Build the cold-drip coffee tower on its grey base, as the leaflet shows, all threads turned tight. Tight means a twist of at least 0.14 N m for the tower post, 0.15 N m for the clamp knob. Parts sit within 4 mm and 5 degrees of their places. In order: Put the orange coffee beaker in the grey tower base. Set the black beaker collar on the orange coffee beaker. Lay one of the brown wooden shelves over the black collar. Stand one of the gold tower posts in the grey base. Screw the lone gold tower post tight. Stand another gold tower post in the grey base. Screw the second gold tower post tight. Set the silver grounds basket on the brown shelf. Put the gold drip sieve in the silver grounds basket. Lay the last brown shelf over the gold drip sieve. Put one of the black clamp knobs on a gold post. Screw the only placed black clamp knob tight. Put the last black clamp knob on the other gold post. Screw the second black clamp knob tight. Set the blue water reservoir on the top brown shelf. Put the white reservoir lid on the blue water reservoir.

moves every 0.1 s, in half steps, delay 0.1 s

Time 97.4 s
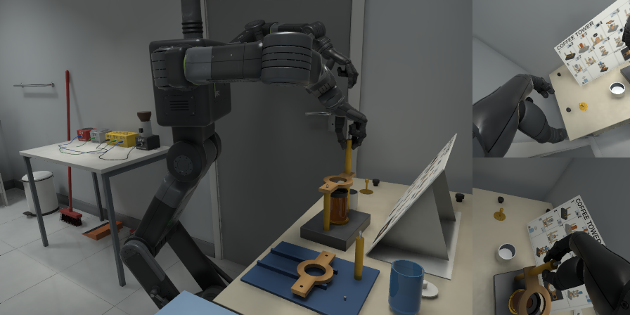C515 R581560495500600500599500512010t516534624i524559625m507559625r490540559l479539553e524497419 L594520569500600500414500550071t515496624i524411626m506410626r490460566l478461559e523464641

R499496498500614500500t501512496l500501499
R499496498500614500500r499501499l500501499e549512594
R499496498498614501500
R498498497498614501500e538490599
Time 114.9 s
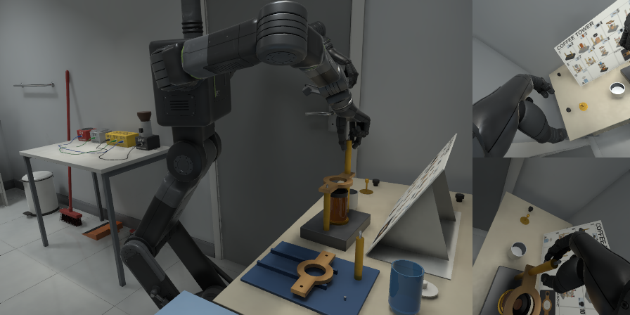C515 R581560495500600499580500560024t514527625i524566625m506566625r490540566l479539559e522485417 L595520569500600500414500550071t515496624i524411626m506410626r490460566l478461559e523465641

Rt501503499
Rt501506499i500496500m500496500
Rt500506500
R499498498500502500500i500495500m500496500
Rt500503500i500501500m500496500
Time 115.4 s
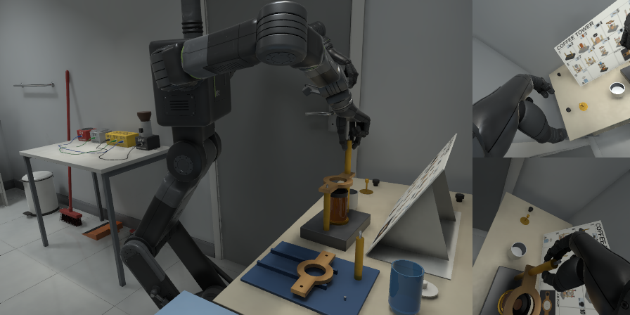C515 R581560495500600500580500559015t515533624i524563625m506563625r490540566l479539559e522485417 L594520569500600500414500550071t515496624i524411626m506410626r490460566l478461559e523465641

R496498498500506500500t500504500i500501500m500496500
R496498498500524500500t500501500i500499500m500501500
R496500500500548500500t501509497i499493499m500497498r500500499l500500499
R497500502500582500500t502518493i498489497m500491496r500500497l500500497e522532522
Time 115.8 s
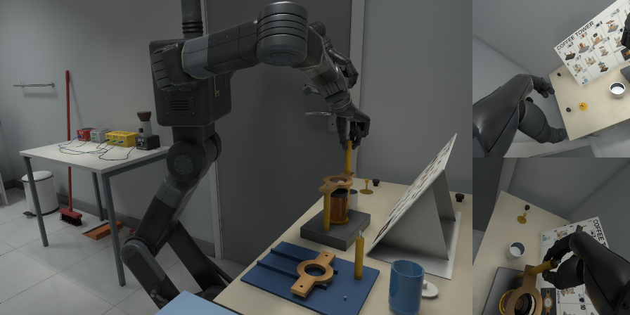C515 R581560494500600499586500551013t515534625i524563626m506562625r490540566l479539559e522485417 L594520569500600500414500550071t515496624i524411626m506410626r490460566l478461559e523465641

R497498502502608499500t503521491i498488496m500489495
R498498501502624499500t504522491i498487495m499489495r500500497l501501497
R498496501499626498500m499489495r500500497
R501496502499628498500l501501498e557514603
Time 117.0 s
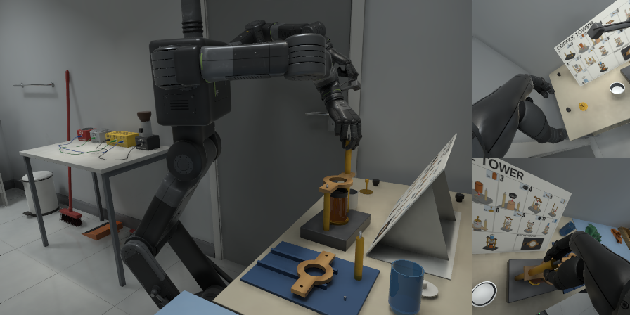C515 R581560496500600500527500404009t514536624i524560625m506559624r490542557l478541552e539496451 L594520569500600500414500550071t515496624i524411626m506410626r490460566l478461559e523464641

R501496497500562500500r500502499
R500496496500562500500i497488496
R500496496500558500500
R500496496500538500500
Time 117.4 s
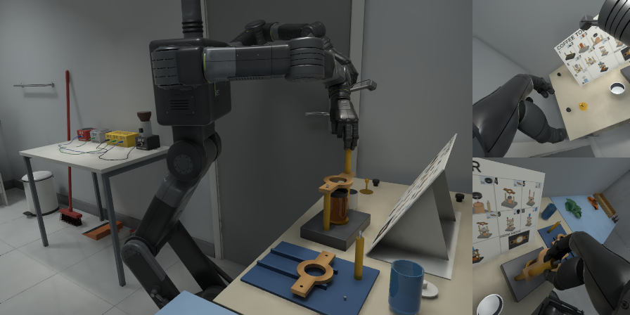C515 R582560496500600500487500401009t514536624i524560625m506559624r490543556l478541551e540497458 L594520569500600500414500550071t515496624i524411626m506410626r490460566l478461559e523464641

R498496497500518500500
hold
hold
R497496495502498499500t506517494i498491497m500493497
R498496497502494499500t502506498i499497499m500497499
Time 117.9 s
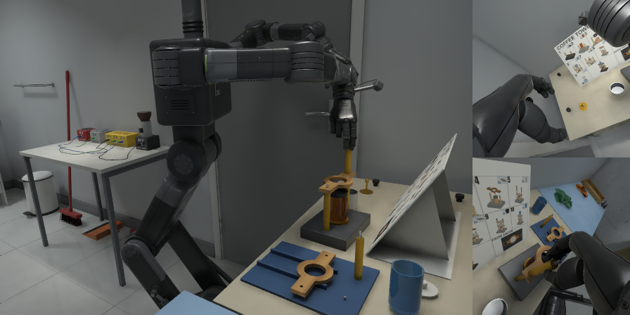C515 R582560496500600499475499403009t513536624i524560625m506559624r490543556l478541551e541499461 L594520569500600500414500550071t515496624i524411626m506410626r490460566l478461559e523464641

R498496497500482500500t500499500i500501500m500501500
R498496497501464502500t500499500m500502500
R498496497500432500500t500499500i500502500m500502500e496460470
R498498497500402500500t500499500i500502500m500502500e489434455
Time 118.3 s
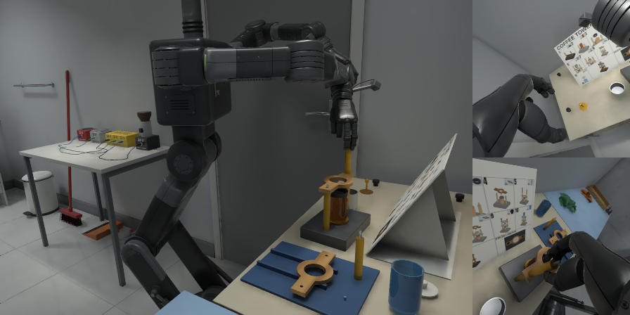C515 R582560495500600500486500401013t513533624i524562625m506561625r490543556l478541551e540498459 L594520569500600500414500550071t515496624i524411626m506410626r490460566l478461559e523464641

R496498498500382500500t501495500i500504500m500505500r500499501l500499501
R493498497501376502500t501495500r500499502l501498503
R493498497500376500500t502496500m500502500r500498506l501498505
R495498496500386500500r500499504
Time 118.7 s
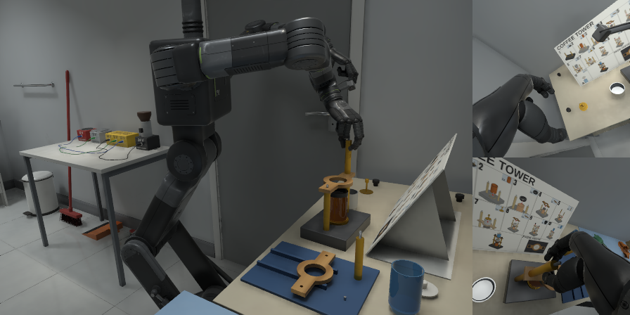C515 R582560495500600500554500416021t513529624i524565625m506565625r490542557l478540552e538488448 L594520569500600500414500550071t515496624i524411626m506410626r490460566l478461559e523464641

R496496498500422500500t501500500r500499507
R497496499500464500500m500500501r500499505l500500502
Rr500499503
R498498501r500500501l500500502
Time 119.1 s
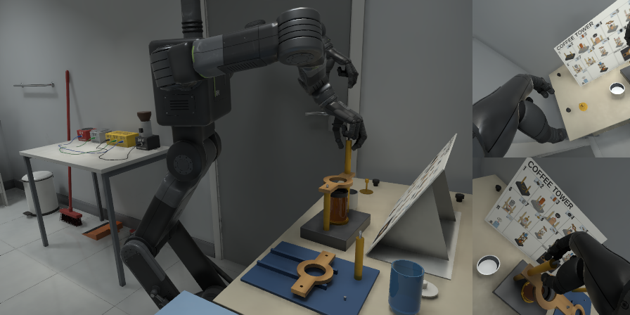C515 R581560495500600499590500456023t515528624i524566625m506566625r490541564l479539556e533486436 L594520568500600500414500550071t515496624i524411626m506410626r490460566l478461559e523464641

Rr500500501
Rt500504500i500495500m500494500l500500502
hold
Rt500504500i500495500m500494499
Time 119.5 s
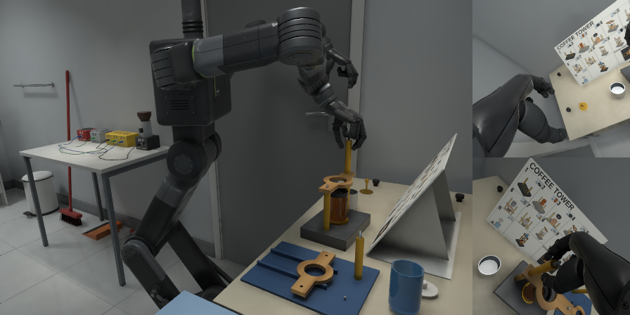C515 R581560495500600499590500456021t515529624i524565625m506564626r490540566l478539559e533486435 L594520569500600500414500550071t515496624i524411626m506410626r490460566l478461559e523465641

R497498499500502500500t500504500i500497500m500494499
Ri499500500m500494500
Rt500499500i499498500m500499500
R497498499502508499500t501509497i499493498m500496497r500500499l501500499
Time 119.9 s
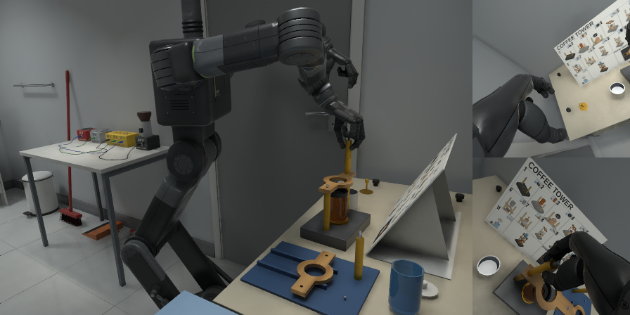C515 R581560495500600499590500455012t515533624i524561626m506558626r490540566l478539559e533486436 L594520569500600500414500550071t515496624i524411626m506410626r490460566l478461559e523464641

R497500499502520499500t502518493i498489496m499491494r500500497l501500497
R497498499500536500500t503524491i498486495m499488494
R498498501500550500500t503519493i498489496m499490496r500500497l501500497
R498498501500556500500t503515495i498491497m500493497r500500497e519510547
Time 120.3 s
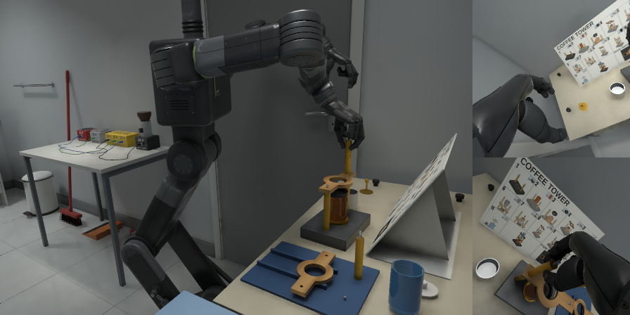C515 R581560495500600500584500446009t514535623i524559625m506558625r490540564l479539557e534487438 L594520569500600500414500550071t515496624i524411626m506410626r490460566l478461559e523465641

R497498499500560500500t504516495m500492497l500500498
R497498499500558500500t506518493i498490496m500490495r500500497l500500498
R497498499500560500500t507521492i498489495m500489494l500500498
R497498499500560500500t508521491i497488495m500488494r499500497l500501498
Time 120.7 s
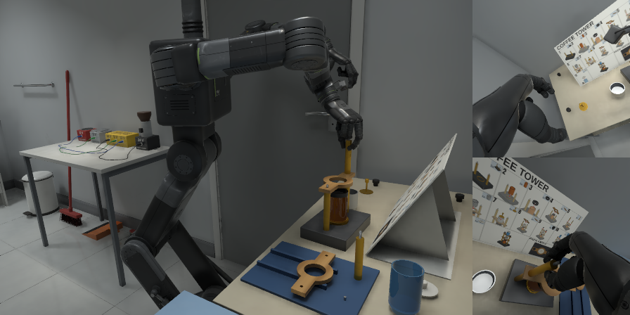C515 R581560495500600500558500418008t511535623i524559625m506558625r491540560l479539554e538489446 L594520569500600500414500550071t515496624i524411626m506410626r490460566l478461559e523465641

R497498499500560500500t509521492i497489496m499488494l500501498e510516540
R499498498500560500500t510521492r500501498
R499496498500558500500e509512539
R499496498502560499500t512521492r500501499l500501499e507528531
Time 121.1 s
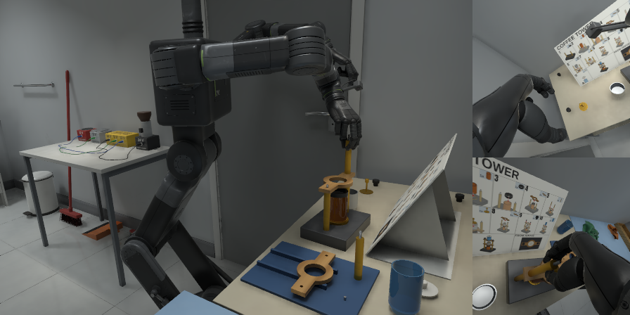C515 R582560495500600499523499403007t510536623i525558625m506558625r490540557l479540552e540493454 L594520569500600500414500550071t515496624i524411626m506410626r490460566l478461559e523465641

R499496498502560499500e506540529 Le500500500
R499498498500548500500
R499496498500526500500t514521492i496488495m500490495r500502499l500501500
hold
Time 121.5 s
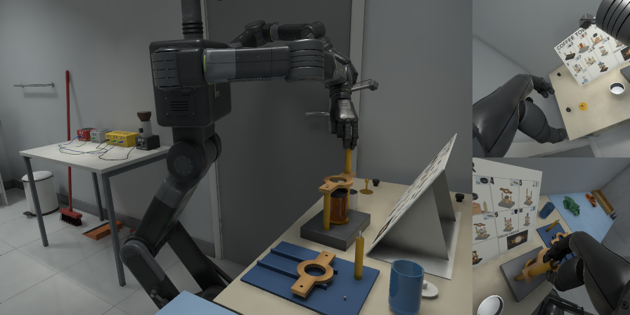C515 R582560495500600500486500401006t509537623i525558625m505557624r490541557l478541551e540499459 L594520569500600500414501550071t515496624i524411626m506410626r490460566l478461559e523464641

Rt516521491i496487494
hold
Rt512516494i498489496m500494497
Rt504505499i500496499m500498499
R501498497500494500500t500499500i501500500m500501500
R501498497500482500500t500499500i500501500m500502500
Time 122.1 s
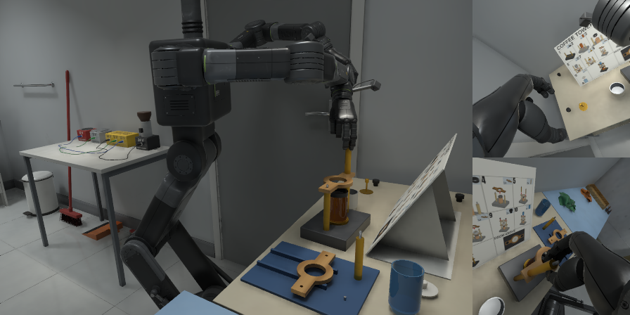C515 R581560495500600500482500402006t509536623i524560625m506555624r490543556l478542551e541499459 L594520569500600500414500550071t515496624i524411626m506410626r490460566l478461559e523464641

R501498497502464499500t500498500i499502500m500502500e499478487
R501496497502436499500t501498500i499502500m500503500e494454471 Le498500501
R499496498502410499500t502494500i499505499m500507500r500499501l500499501
R496498498500394500500t504494501i500504500m500508501r500499502l500500503e485456439
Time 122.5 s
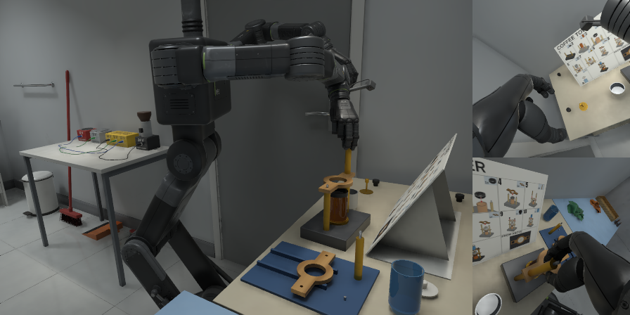C515 R582560495500600500503500400012t509534623i524562625m505559624r490543556l478542551e540495457 L595520569500600500414500550071t515496624i524411626m506410626r490460566l478461559e523463641

R495496499500390500500t505495501m501507501r500498506l500499504
R495498496500390500500m501502500r500499504l501497504
R495498496500398500500t502499501m501500500l501498504
R495498496499430498500r500498503l501499504
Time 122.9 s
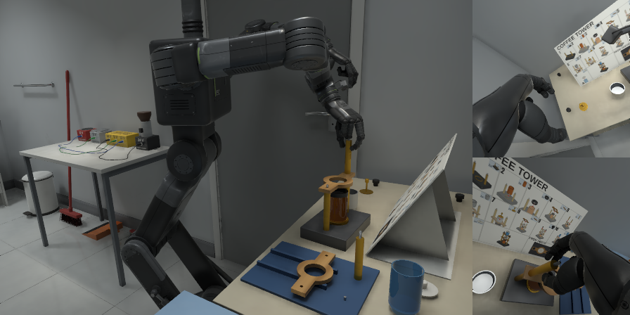C515 R582560495500600500567500426024t514528624i524566625m506567625r490541561l478540555e537488444 L594520569500600500414500550071t515496624i524411626m506410626r490460566l478461559e523464641

hold
Rr500499503
Rl500500501
hold
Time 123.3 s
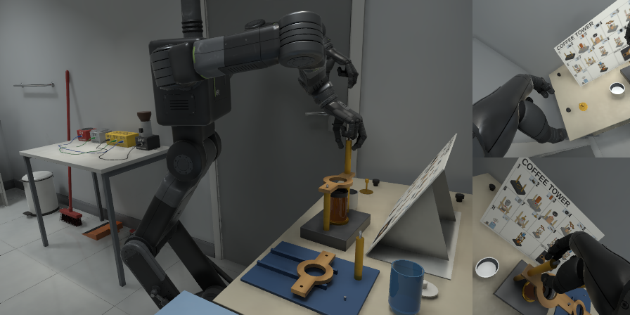C515 R581560495500600499587499450024t514527625i524566625m507566625r491539564l479539559e534487437 L594520569500600500414500550071t515496624i524411626m506410626r490460566l478461559e523464641

Rt501506500i500495500m500495500r500501502
hold
Rt500505500i500494500m500495500
Rt500505500i500494500m500495500
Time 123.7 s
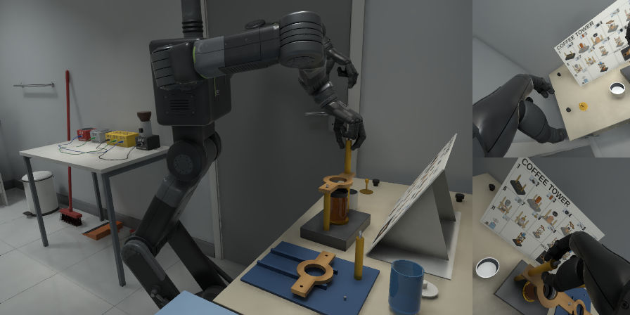C515 R581560495500600499586499449016t515532625i524563626m507563625r491540566l479539560e534487437 L594520569500600500414500550071t515496624i524411626m506410626r490460566l478461559e523464641

Rt500505500i500499500m500495500
R497498499500502500500t500500499m500498500
R497498499500510500500t501510497i499493498m499496498r500500499l500500499
R498498501500522500500t502518493i498488496m499493496r500500497l501500497
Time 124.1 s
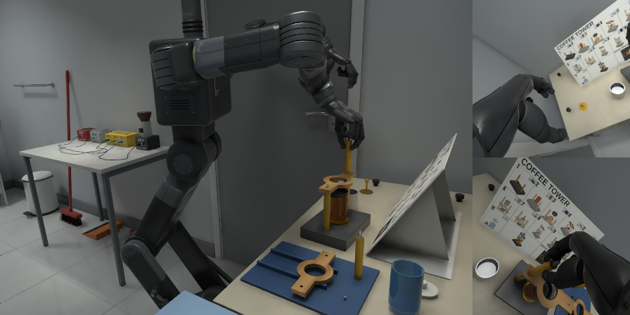C515 R581560495500600499586499449013t515533625i524562626m507560626r491540566l479539560e534487437 L594520569500600500414500550071t515496624i524411626m506410626r490460566l478461559e523464641

R498498501500536500500t502519493m499492496
R498498501502548499500r500500497l501500497
R497498499502556499500r500500497
R499498498500558500500l500500498e516512546
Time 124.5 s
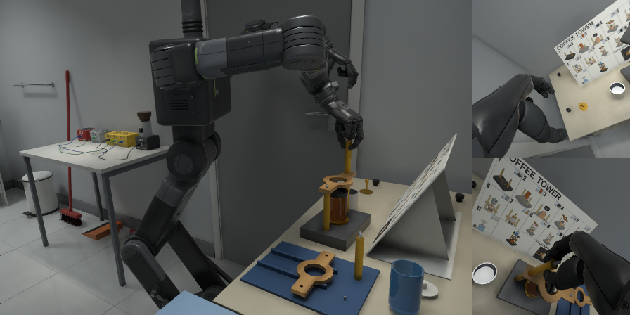C515 R581560495500600500574500432009t513535624i524559626m506559625r491540563l479539557e536489441 L594520569500600500414500550071t515496624i524411626m506410626r490460566l478461559e523464641

R499496498500558500500t506517494r499500497l500500498
R499496498500558500500
R499496498500560500500t510520493i497490496m500491495r500500497l500501498
R499498498500560500500t511522492i497488496m500489495l500501498e510514540
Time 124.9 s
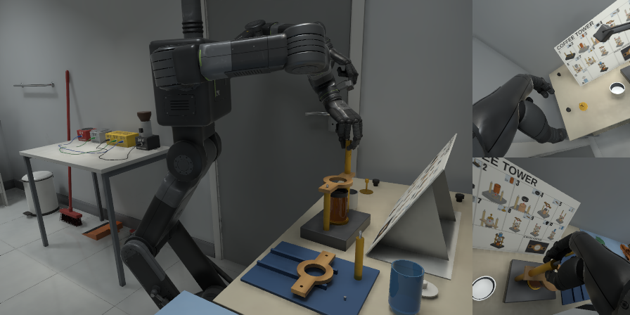C515 R582560495500600500543500410008t509536623i525558625m506559625r490540560l479539554e539492449 L594520569500600500414500550071t515496624i524411626m506410626r490460566l478461559e523464641

R497496499500560500500t513524490i497488495m500488494r500501498
R497496499500558500500i497487495l500501499
R497496499500560500500t515524490r500501499l500501499
R499496498500560500500r500501499
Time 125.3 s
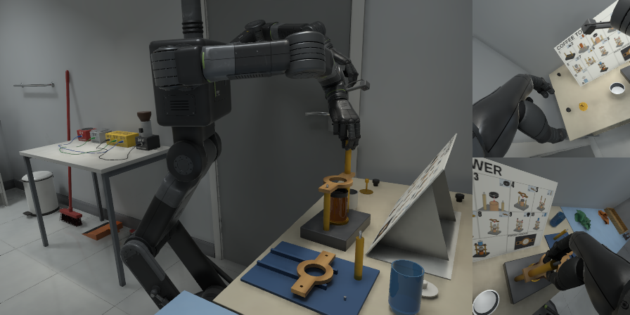C515 R582560495500600499506499400006t508537623i525557625m507559625r490540557l479540552e540495456 L594520569500600500414500550071t515496624i524411626m506410626r490460566l478461559e523464641

R499496498502548499500t517523491r500501499l500501499
R500496500502526499500
R502496499t518523490i496486494r499502499
hold
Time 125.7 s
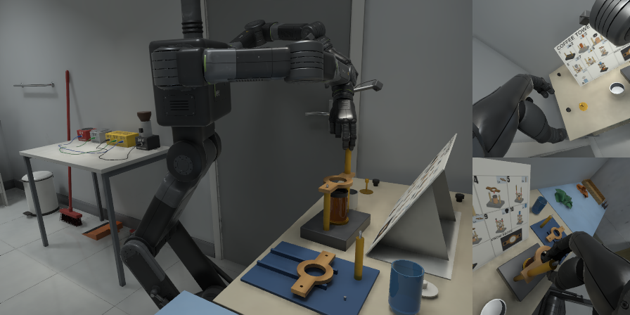C515 R581560495500600500475500403004t508538623i525558625m507556623r490541556l478542551e541499460 L594520569500600500414500550071t515496624i524411626m506410626r490460566l478461559e523464641

Rt519522490i496484493m499492496
Rt513517493i497488495m499494497
Rt505506499i499496499m500498499
Rt500499500i500501500m501501500
Rt500498500i500501500m501502500
Rt501498500i500501500m500502500
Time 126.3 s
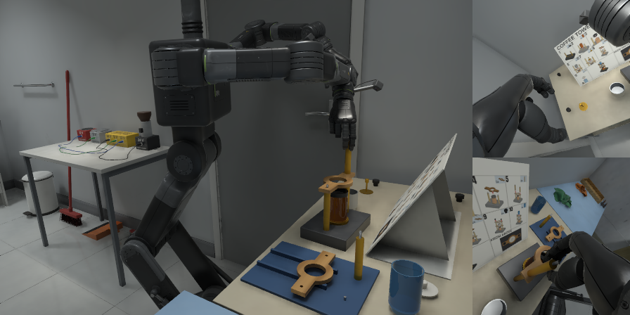C515 R581560495500600500474500403005t507538623i525560626m507556623r490543556l478542551e541499461 L594520569500600500414500550071t515496624i524411626m506410626r490460566l478461559e523464641

Rt501498500i500502500m500503500
Rt503494500i499505499m500506500r500499501l500499501
Rt506489501i499507500m500511501r500498503
Rt506490501m500511501r500498506l501498505
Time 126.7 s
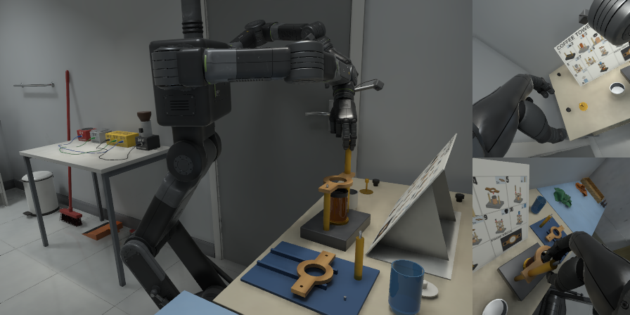C515 R582560495500600500474500403013t508534623i525563625m507561624r490543556l478542551e541499461 L594520569500600500414500550071t515496624i524411626m506410626r490460566l478461559e523464641

R496498498500500500500t504495501m500505501l501499503
R497496499t502499501m500500501l501499505
R497484499r500500502l500499504e501486506
R497468499t501500500r500500502l500499504e501468506
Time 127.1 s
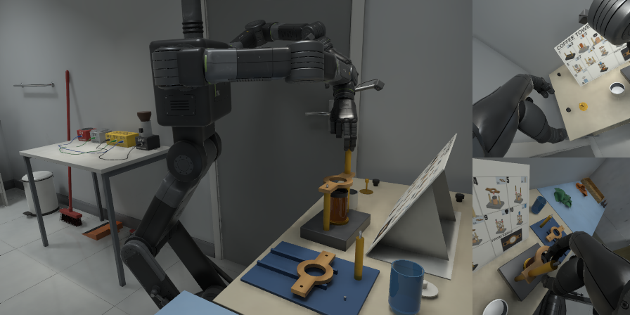C515 R582560495500600500474500403029t514525624i524569626m507570625r490541562l479540556e541499461 L594520569500600500414500550071t515496624i524411626m506410626r490460566l478461559e523464641

R496450498t501500500r500500502e499454503 Le500500500
R496442498r500500502e499448505
R498446497r500500502e496452505
R497458499e497464507
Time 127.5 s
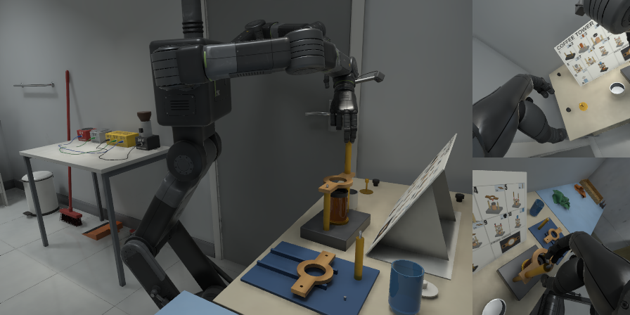C515 R582553495500600500474500403029t515525624i524569626m507569626r490540565l478539559e540491461 L594520569500600500414500550071t515496624i524411626m506410626r490460566l478461559e523464641

R497476499
hold
hold
hold
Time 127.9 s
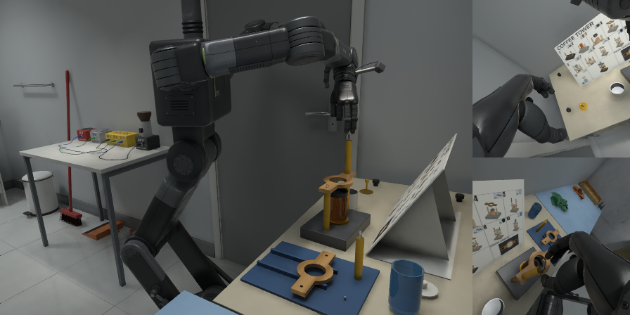C515 R582547495500600500474500403029t515525624i524569626m507569626r490540566l478539560e540486461 L594520569500600500414500550071t515496624i524411626m506410626r490460566l478461559e523464641

hold
R495480496500496500500t500498500i500502500m500501500
R493460492500490500500e493466492
R484436477500482500500e483436471
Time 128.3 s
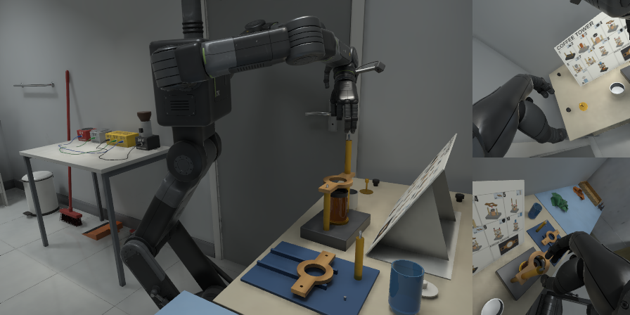C515 R582546495500600500476500403030t515524624i524570626m507569626r490540566l478539560e540486461 L594520569500600500414500550071t515496624i524411626m506410626r490460566l478461559e523464641

R471426459500476500500e470404457
R456428433500468500500e452386435
R443442415500464500500e438392416
R435462399500462500500e430420398
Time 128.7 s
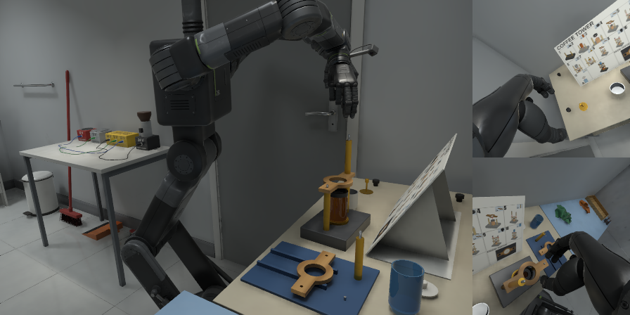C515 R576533487501600500493500400032t515523624i524570626m507570626r490540566l478539560e535470453 L594520569500600500414500550071t515496624i524411626m506410626r490460566l478461559e523464641

R436476396501462502500e422436397
R443488389501460502500e419456395
R453496390498458501500e418478393
R466506388498458501500
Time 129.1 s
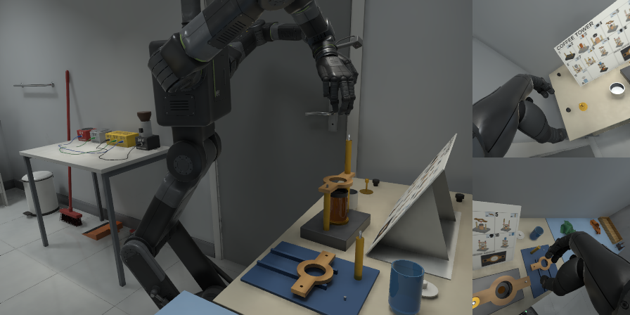C515 R565529467500600500519500402032t515523624i524570626m507570626r490540566l478539560e520457433 L594520569500600500414500550071t515496624i524411626m506410626r490460566l478461559e523464641

R477514388498460501500
R491522387500460500500
R498530387500460500500
R506544394500458500500
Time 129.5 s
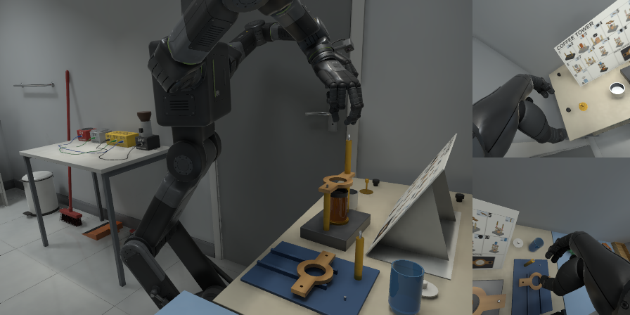C515 R562532446500600500545500411032t515523624i524570626m507570626r490540566l478539560e505460412 L594520569500600500414500550071t515496624i524411626m506410626r490460566l478461559e523464641

R510558403500458500500e428572426
R509578418499458498500e440584438
R508596432499460498500e447592446
R504608449499460498500e458588460
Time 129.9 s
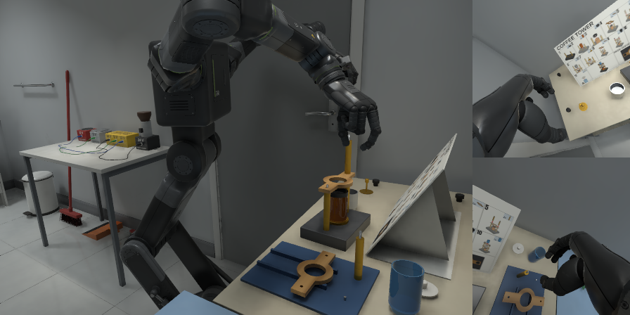C515 R564545428500600500568501426032t515523624i524571626m507570626r490540566l478539560e491473397 L594520568500600500414500550071t515496624i524411626m506410626r490460566l478461559e523464641

R504614460500460500500e466584471
R502618473500462500500e480576482
R503618482499464498500
R501614490499468498500
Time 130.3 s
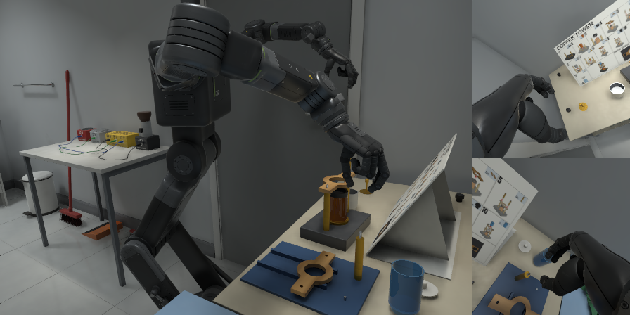C515 R565566421499600500584501446032t515523624i524571626m507570626r490540566l478539560e484488391 L594520568500600500414500550071t515496624i524411626m506410626r490460566l478461559e523464641

R501602495501472497500
R499576498502482499500
R500554500502490499500
R499528503
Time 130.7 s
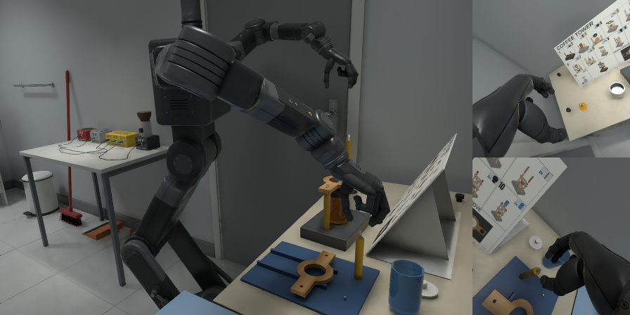C515 R565584419499600500592501461032t515523624i524571626m507570626r490540566l478539560e485497390 L594520568500600500414500550071t515496624i524411626m506410626r490460566l478461559e523464641

hold
hold
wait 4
R501498502
hold
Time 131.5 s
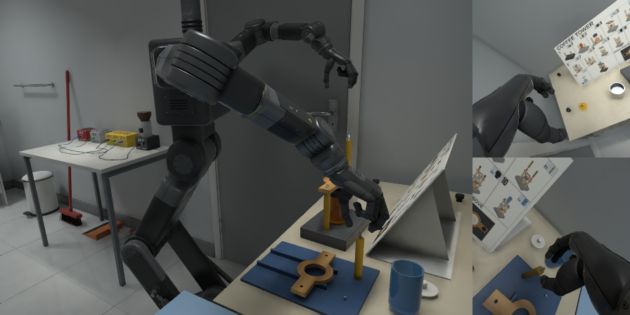C515 R565587420500600500592500461032t515523624i524571626m507570626r490540566l478539560e486499391 L594520568500600500414500550071t515496624i524411626m506410626r490460566l478461559e523464641

hold
hold
R497514502
R497530502499498498500
